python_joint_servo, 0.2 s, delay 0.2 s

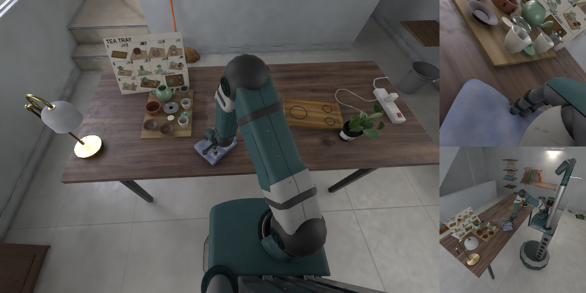R joints -25 51 121 -27 -1, 492 216 24, -2 -2 -100, 90 43 -2, 93, tips 17 -8 122, 20 95 126, 4 104 125. Torso joints 663. Base. Head 0 60. Camera 5 173 848, 50 0 -87, 0 -100 0
arm.servo_j([-0.432, 0.891, 2.107, -0.477, -0.012])
arm.gripper.move(0.093)
arm.move_thumb(0.017, -0.008, 0.122)
arm.move_index(0.020, 0.095, 0.126)
arm.move_middle(0.004, 0.104, 0.125)
torso.move(0.663)
base.move(0.000, 0.000, 0.000)
head.move(0.002, 1.047)

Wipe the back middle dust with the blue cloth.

arm.servo_j([-0.309, 0.915, 2.037, -0.424, 0.002])
arm.move_thumb(0.017, -0.008, 0.123)
arm.move_index(0.021, 0.093, 0.127)
arm.move_middle(0.005, 0.108, 0.126)
base.move(0.000, 0.000, 0.001)
